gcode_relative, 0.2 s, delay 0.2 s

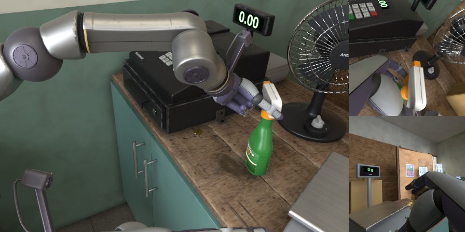R 478 -242 235, 84 9 -53, 43 -69 58, 106, tips 16 -12 136, 28 115 137, 6 116 138, -18 116 134. L 790 1 179, 67 -53 -52, -32 -84 45, 38, tips 15 -8 137, 26 -93 139, 6 -31 80, -11 -28 71. Camera 356 -384 536, 37 73 -58, 90 -44 2

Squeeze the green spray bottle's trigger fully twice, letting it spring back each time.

T1 G91 G1 X0.0 Y0.1 Z0.0
T2 G91 G1 X0.7 Y0.9 Z0.4 A1.1 B-0.3 C0.0 S32.9
T2 M100 (thumb) 0.2 1.2 -0.1
T2 M100 (index) 0.5 -1.7 0.3
